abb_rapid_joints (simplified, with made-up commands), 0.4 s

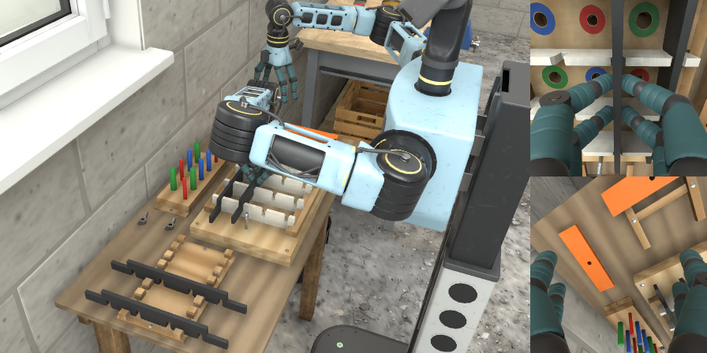R joints 92 66 -85 97 -88 97 62, 484 -341 140, 0 0 -100, -87 50 0, 112, tips 19 -66 131, 19 66 131, -19 66 131, -19 -66 131. L joints 99 8 -107 93 -81 74 83, 411 -42 54, 0 1 -100, 100 0 0, 2, tips 18 8 130, 19 -10 131, -19 -10 130, -19 8 130. Torso joints 666. Base. Camera 38 969 836, 27 -76 -59, -93 -36 4
T_ROB_R: MoveAbsJ [92.4,65.6,-85.4,97.0,-88.2,96.5,61.6], v10, fine, tool0;
T_ROB_R: g_MoveTo 111.7;
T_ROB_R: Set_thumb [18.6,-65.9,131.1];
T_ROB_R: Set_index [18.6,65.7,131.2];
T_ROB_R: Set_middle [-18.6,65.7,131.2];
T_ROB_R: Set_ring [-18.6,-65.8,131.2];
T_ROB_L: MoveAbsJ [99.3,7.6,-107.0,92.8,-81.4,74.3,82.6], v10, fine, tool0;
T_ROB_L: g_MoveTo 2.1;
T_ROB_L: Set_thumb [18.4,7.9,130.5];
T_ROB_L: Set_index [18.6,-10.3,130.6];
T_ROB_L: Set_middle [-18.6,-10.3,130.4];
T_ROB_L: Set_ring [-18.6,8.1,130.5];
Set_torso [666.4];
Set_base [0.0,0.0,0.0];

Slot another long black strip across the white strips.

T_ROB_R: MoveAbsJ [92.4,65.7,-85.4,97.0,-88.2,96.5,61.6], v10, fine, tool0;
T_ROB_R: Set_thumb [18.6,-65.8,131.2];
T_ROB_R: Set_ring [-18.6,-65.7,131.2];
T_ROB_L: MoveAbsJ [98.2,7.2,-107.8,92.4,-82.4,73.3,82.8], v30, fine, tool0;
T_ROB_L: g_MoveTo 0.0;
T_ROB_L: Set_thumb [18.4,-5.7,123.9];
T_ROB_L: Set_index [18.6,11.2,119.2];
T_ROB_L: Set_middle [-18.6,11.2,119.0];
T_ROB_L: Set_ring [-18.6,-11.7,119.2];
